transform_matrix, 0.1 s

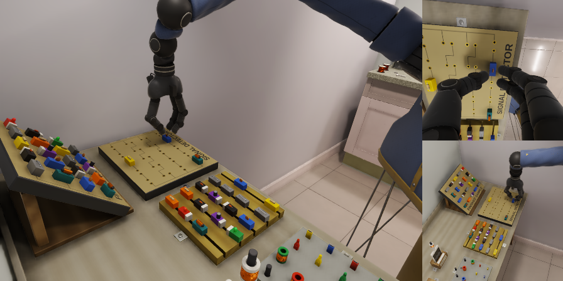R 851 -149 858, -2 -2 -100, -69 -73 3, 16, tips 0 -19 175, 15 20 178, -15 20 177. Base. Camera 666 664 1261, 4 -88 -47, -99 -8 7
matrix: 0.728 -0.685 -0.023 0.851 -0.686 -0.727 -0.023 -0.149 -0.001 0.033 -0.999 0.858; gripper: 0.016; thumb: 0.000 -0.019 0.175; index: 0.015 0.020 0.178; middle: -0.015 0.020 0.177
base: 0.000 0.000 0.000

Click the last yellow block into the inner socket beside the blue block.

matrix: 0.729 -0.684 -0.024 0.828 -0.685 -0.728 -0.025 -0.129 -0.001 0.035 -0.999 0.863; gripper: 0.021; thumb: 0.000 -0.022 0.176; index: 0.015 0.021 0.178; middle: -0.015 0.021 0.177
